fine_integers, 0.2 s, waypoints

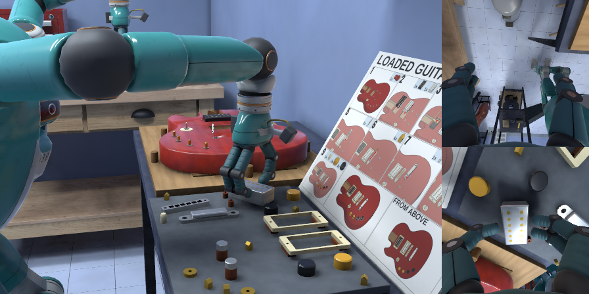R 530 -340 870, -1 -1 -100, -77 -64 2, 49, tips 0 -34 130, 12 32 131, -12 32 131. L 341 417 1026, 0 0 -100, 0 -100 0, 126, tips 0 75 145, 12 -74 147, -12 -74 147. Base. Camera 287 -1158 1209, 21 93 -29, 98 -22 0
53007,-33960,86988,28292,-13279,-53,4852,0,-3364,12968,1151,3200,13075,-1152,3197,13081,34051,41734,102575,-31391,8,-74,12610,0,7514,14545,1152,-7408,14653,-1152,-7408,14653,0,0,0

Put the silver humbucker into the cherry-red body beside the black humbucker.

53008,-33970,87014,28291,-13282,-51,3869,0,-2864,12968,1152,2700,13075,-1152,2697,13081,34070,41738,102584,-31393,7,-81,12610,0,7514,14545,1152,-7408,14653,-1151,-7408,14653,8,-3,-3
